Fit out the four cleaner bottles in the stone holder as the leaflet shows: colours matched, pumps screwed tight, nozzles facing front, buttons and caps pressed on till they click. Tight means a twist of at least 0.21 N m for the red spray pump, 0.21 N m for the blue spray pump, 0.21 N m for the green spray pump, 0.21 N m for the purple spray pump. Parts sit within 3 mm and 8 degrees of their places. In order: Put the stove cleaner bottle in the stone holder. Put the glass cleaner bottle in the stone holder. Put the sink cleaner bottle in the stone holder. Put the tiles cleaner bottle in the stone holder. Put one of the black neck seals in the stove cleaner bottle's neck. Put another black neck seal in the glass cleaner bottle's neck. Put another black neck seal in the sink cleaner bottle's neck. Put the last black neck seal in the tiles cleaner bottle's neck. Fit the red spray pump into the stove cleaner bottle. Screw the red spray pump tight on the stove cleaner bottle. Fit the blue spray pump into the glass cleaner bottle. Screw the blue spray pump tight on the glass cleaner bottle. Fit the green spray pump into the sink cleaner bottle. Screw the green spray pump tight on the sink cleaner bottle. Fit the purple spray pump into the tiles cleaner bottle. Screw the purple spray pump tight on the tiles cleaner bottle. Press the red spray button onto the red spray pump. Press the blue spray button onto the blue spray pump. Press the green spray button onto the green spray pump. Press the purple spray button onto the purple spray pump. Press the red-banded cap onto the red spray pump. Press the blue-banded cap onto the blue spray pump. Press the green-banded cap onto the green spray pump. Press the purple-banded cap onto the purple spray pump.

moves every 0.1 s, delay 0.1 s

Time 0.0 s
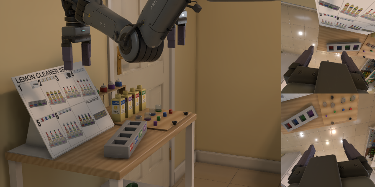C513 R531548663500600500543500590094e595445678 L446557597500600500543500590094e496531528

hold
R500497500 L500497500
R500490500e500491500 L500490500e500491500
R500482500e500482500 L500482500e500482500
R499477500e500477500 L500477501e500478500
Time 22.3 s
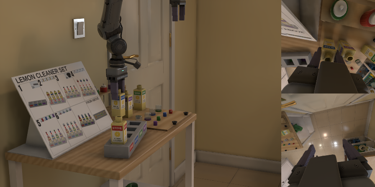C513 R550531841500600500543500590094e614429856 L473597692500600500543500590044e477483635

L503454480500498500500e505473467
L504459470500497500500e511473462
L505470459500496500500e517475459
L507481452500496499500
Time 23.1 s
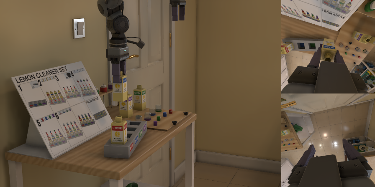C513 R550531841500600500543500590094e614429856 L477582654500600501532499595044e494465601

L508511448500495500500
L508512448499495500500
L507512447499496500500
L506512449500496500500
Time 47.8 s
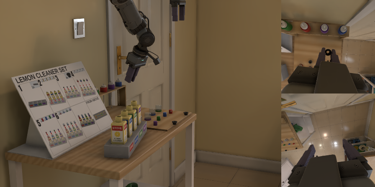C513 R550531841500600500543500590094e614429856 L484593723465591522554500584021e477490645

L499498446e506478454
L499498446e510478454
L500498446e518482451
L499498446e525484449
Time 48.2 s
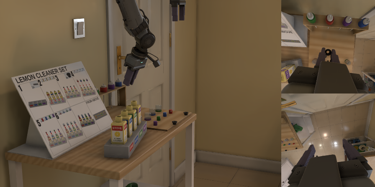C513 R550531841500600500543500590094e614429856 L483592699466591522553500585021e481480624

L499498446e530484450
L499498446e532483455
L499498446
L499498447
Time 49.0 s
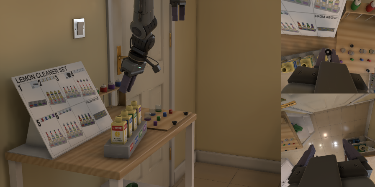C513 R550531841500600500543500590094e614429856 L480590654466591522554500584021e506463592

L499498446
L499497446
L499497447
L499498447
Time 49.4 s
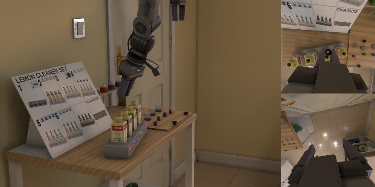C513 R550531841500600500543500590094e614429856 L479589630466591522554500584021e515454586

L499498446
L499498446
L499500450
L499503456
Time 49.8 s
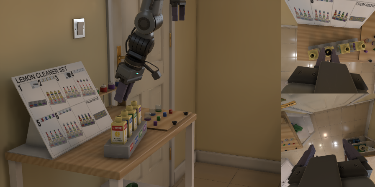C513 R550532841500600500543500590094e614429856 L478588604466591522554500584021e519450584

L499509470
L499513485
L500510496
hold
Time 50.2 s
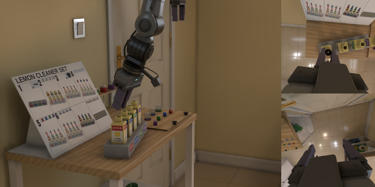C513 R550531841500600500543500590094e614429856 L478592596466591522554500584021e516454585

hold
L499500500
L499501500
L500506500
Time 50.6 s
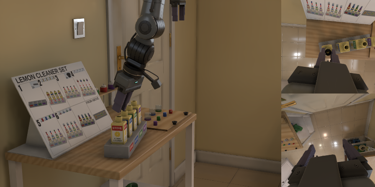C513 R550531841500600500543500590094e614429856 L478592595466591522554500584021e516454585

L500511500
L500511501
L501508500
L501506499
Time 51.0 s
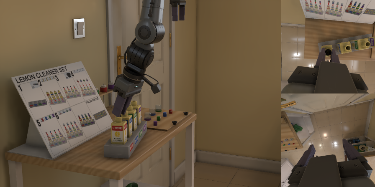C513 R550531841500600500543500590094e614429856 L478597595466591522554500584021e513458587

L500505500
hold
L500501500
hold
L500501500
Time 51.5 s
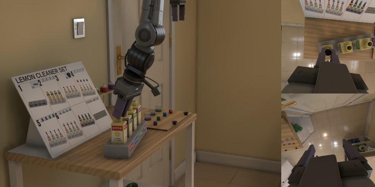C513 R550532841500600500543500590094e614429856 L478598595465591522553500584021e512459588

L500501500500500500511
hold
hold
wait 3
L500498500
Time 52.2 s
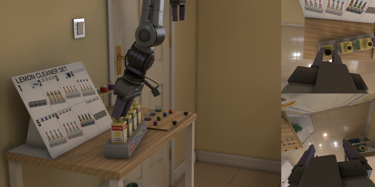C513 R550531841500600500543500590094e614429856 L478598595465591522554500584032e512460588

L502490503
L504481507499500499500
L511479519498502497500
L519483532498504496503
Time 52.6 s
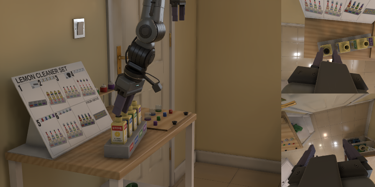C513 R550532841500600500543500590094e614429856 L480591599468592521554500584032e517452585

L524492540498504495500
L527501543497504495500
L527507544496505495500
L527511544496505494500
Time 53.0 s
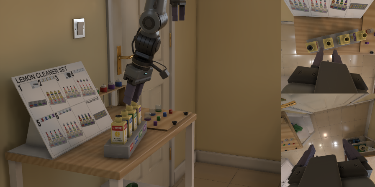C513 R550531841500600500543500590094e614429856 L491590615474595518559500581035e518451585

L526513543497504495500
L526515543497504495500
L526516542496504495500
L525516541496504495500
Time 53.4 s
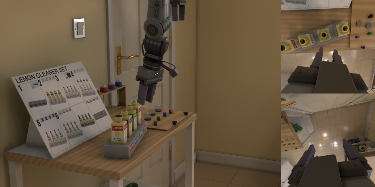C513 R550531841500600500543500590094e614429856 L504597636484598513565500576035e510462589

L526517541496505495500
L526517541496505495500
L526517542496504495500
L525517542496504495500
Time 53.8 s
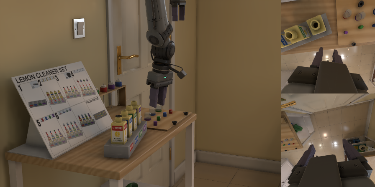C513 R550532841500600500543500590094e614429856 L516604654492599508570500571035e501477599

L525518541496504496500
L524520539496504496500
L522523535496504496500
L518524530496503497500
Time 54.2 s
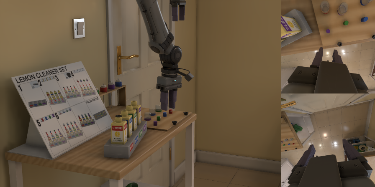C513 R550531841500600500543500590094e614429856 L526612669497600503574500567035e496495615

L512522519498502498500e498525528
L506517509499501499500
L501509503
L501503501
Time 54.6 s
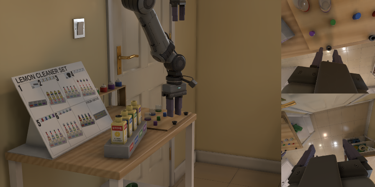C513 R550531841500600500543500590094e614429856 L531621677499600500576501565035e496503624

hold
hold
hold
hold
L500507500
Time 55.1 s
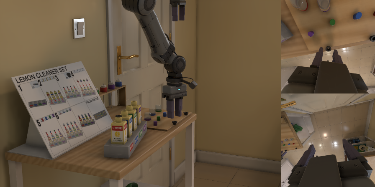C513 R550531841500600500543500590094e614429856 L531621676499600500576500565035e496503623

L500514501500500499500
L501515501
L500511500
L501506500
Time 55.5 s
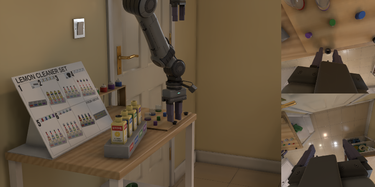C513 R550531841500600500543500590094e614429856 L531626677500600500576500565035e497506626

L500502500
hold
L499500499500500500479
L500500500
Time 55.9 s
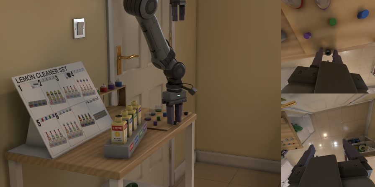C513 R550531841500600500543500590094e614429856 L531627677500600500576500565035e498506626

hold
hold
hold
hold
hold
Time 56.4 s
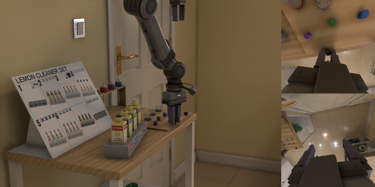C513 R550531841500600500543500590094e614429856 L531627677500600500576500565021e498506626

hold
hold
L500500500500500500490
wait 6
L498490498
L496479494
L489472485e493477480
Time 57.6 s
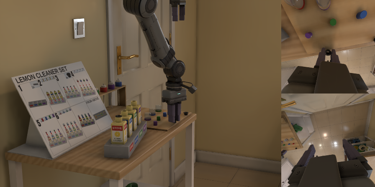C513 R550531841500600500543500590094e614429856 L529621675500600500576500565021e497503623

L484469478e493469474
L479469472e497464470
L477472468
L474475465
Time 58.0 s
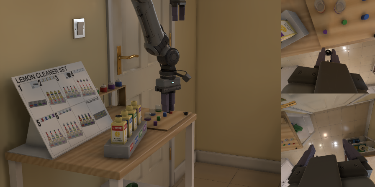C513 R550531841500600500543500590094e614429856 L521610664500600500576500565021e495488610

L473477464
L473479464
L473480464
L473481463
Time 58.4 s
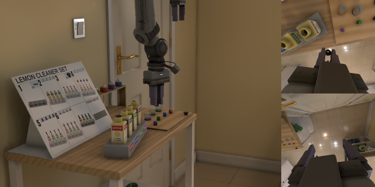C513 R550531841500600500543500590094e614429856 L507599646500600500576500565021e500472598

L473482463
L473483462
L472483462
L472484462
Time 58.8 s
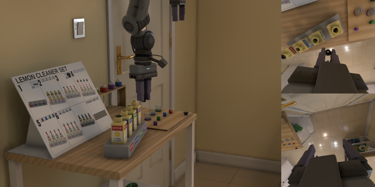C513 R550531841500600500543500590094e614429856 L496592632500600500576500565021e508460590

L471487462
L473494464
L477501468
L485508479
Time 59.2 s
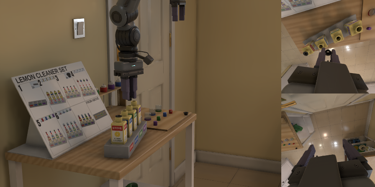C513 R550531841500600500543500590094e614429856 L483589615500600500576500565021e511455588

L493512490
L498510497
hold
hold
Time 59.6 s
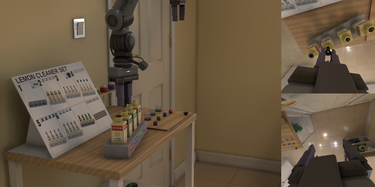C513 R550531841500600500543500590094e614429856 L482592614500600500576500565021e510457589

hold
L500505500
L499511501
L500511501
L500508500
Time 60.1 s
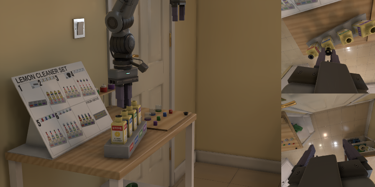C513 R550531841500600500543500590094e614429856 L482595614500600500576500565021e508460590

L500506499
L500505500
hold
L500501500
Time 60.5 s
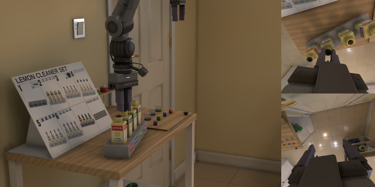C513 R550531841500600500543500590094e614429856 L482598614500600500576500565021e507461591

hold
hold
L500500500500500500510
hold
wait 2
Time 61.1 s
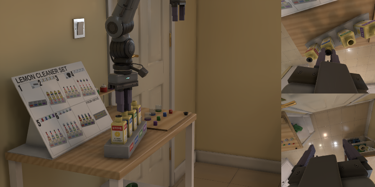C513 R550531841500600500543500590094e614429856 L482598614500600500576500565031e507461591

hold
hold
L501498501
L502489504500501500500
L505480509
